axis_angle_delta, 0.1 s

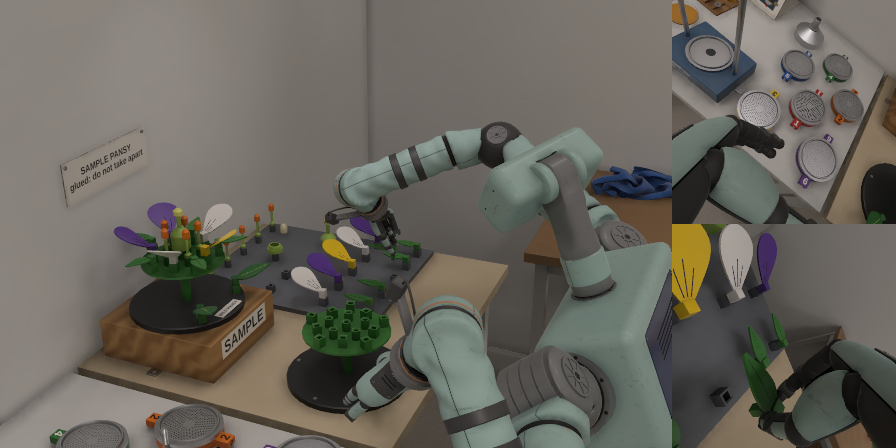R 614 -340 864, -33 -5 -94, 14 -99 0, 3, tips 13 28 104, 14 49 106, 6 37 58. L 329 352 1038, 36 -80 -48, -52 -60 62, 81, tips 13 10 103, 18 -89 104, 3 -89 105. Base. Camera -77 1222 1680, 43 -81 -41, -89 -46 -3

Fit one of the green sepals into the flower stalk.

right position: -1.4 4.1 3.4; rotation: 0.00 0.00 1.00 14.7; gripper: 0.0; thumb: 0.0 0.5 -0.1; index: 0.1 -0.5 -0.2; middle: 0.0 0.0 0.0
left position: 0.0 0.0 0.0
base: 0.0 0.0 0.0
